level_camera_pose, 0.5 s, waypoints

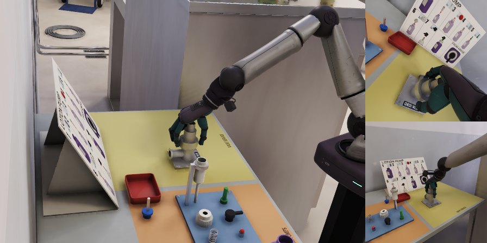R 107 751 1245, 2 100 1, -98 2 -18, 61, tips 15 9 125, 24 84 125, 6 85 125, -10 41 62, -21 39 57. Base. Camera 821, 6 48 88, 99 -11 0
R527688561502600501402502482061t500500500i500500500m500500500r500500500l500500500 B500500500

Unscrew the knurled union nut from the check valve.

R526686562500600500448500585060r500499505l500500502
